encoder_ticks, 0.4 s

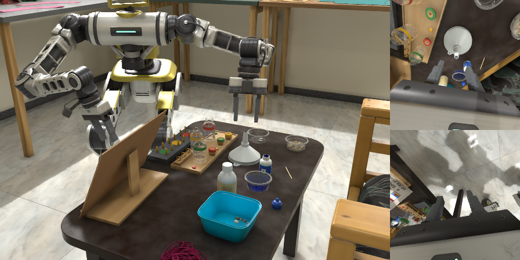R joints 56 21 -61 94 -112 89 -81, 439 -6 53, -1 32 -95, -60 -76 -25, 54. L joints 34 71 -22 99 74 -88 8, 459 435 136, 30 -4 -95, 14 99 0, 51. Torso joints 33. Base. Camera 1608 360 586, -92 -7 -39, -7 100 -1
2681,2281,1354,3122,769,3063,1130,54,2440,2857,1797,3172,2888,1044,2137,51,33,0,0,2048

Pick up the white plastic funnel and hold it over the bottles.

2605,2243,1451,3127,795,2978,1459,30,2439,2857,1798,3170,2885,1050,2133,45,33,0,0,2048
